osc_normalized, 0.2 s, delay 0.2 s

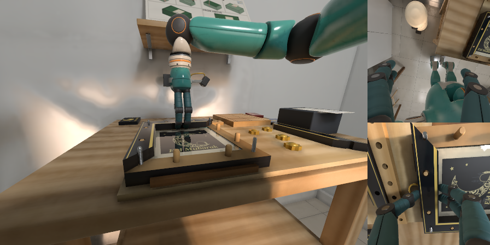R 511 -157 845, -1 0 -100, -98 17 1, 34, tips 0 -25 144, 12 26 146, -12 26 146. L 359 192 1069, 0 0 -100, 0 -100 0, 126, tips 0 75 145, 12 -74 147, -12 -74 147. Base. Camera 178 -35 925, 91 -36 -22, -37 -93 0

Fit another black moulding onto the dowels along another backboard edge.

[0.016, -0.010, 0.099, 0.000, 0.000, 0.000, 0.40, 0.000, 0.000, 0.000, 0.000, 0.000, 0.000, 0.000, 0.000, 0.000, 0.000, 0.000, 0.000, 0.000, 0.000, 0.000, -1.00, 0.000, 0.000, 0.000, 0.000, 0.000, 0.000, 0.000, 0.000, 0.000, 0.000, 0.000, 0.000]
